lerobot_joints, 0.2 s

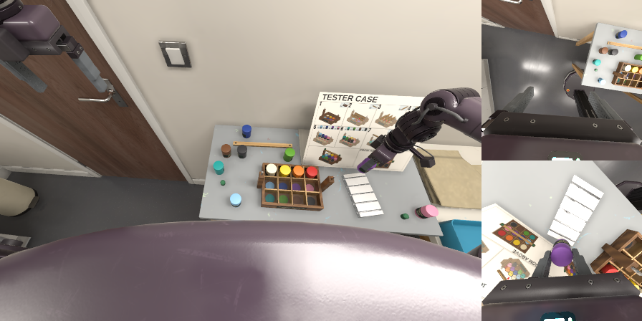R joints 67 76 -85 89 -72 -5 63, 427 -461 127, 0 0 -100, -63 78 0, 40. L joints -10 139 22 109 -77 47 129, 420 332 473, 0 0 -100, 0 -100 0, 110. Torso joints 886. Base. Head 0 62. Camera 119 -1 728, 47 0 -88, 0 -100 0
{"right_j1.pos": 66.7, "right_j2.pos": 75.8, "right_j3.pos": -85.2, "right_j4.pos": 88.8, "right_j5.pos": -71.7, "right_j6.pos": -5.4, "right_j7.pos": 63.0, "right_grip.pos": 37, "left_j1.pos": -9.7, "left_j2.pos": 139.0, "left_j3.pos": 22.3, "left_j4.pos": 108.5, "left_j5.pos": -77.1, "left_j6.pos": 47.2, "left_j7.pos": 128.6, "left_grip.pos": 100, "t1.pos": 886.4, "forward.pos": 0.0, "left.pos": 0.0, "turn_left.pos": 0.0, "pan.pos": 0.0, "tilt.pos": 62.0}

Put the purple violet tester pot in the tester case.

{"right_j1.pos": 67.1, "right_j2.pos": 71.2, "right_j3.pos": -83.7, "right_j4.pos": 92.0, "right_j5.pos": -74.6, "right_j6.pos": -7.8, "right_j7.pos": 69.9, "right_grip.pos": 28, "left_j1.pos": -9.7, "left_j2.pos": 139.0, "left_j3.pos": 22.3, "left_j4.pos": 108.5, "left_j5.pos": -77.1, "left_j6.pos": 47.2, "left_j7.pos": 128.6, "left_grip.pos": 100, "t1.pos": 886.5, "forward.pos": -0.1, "left.pos": -0.1, "turn_left.pos": 0.0, "pan.pos": 0.1, "tilt.pos": 62.0}
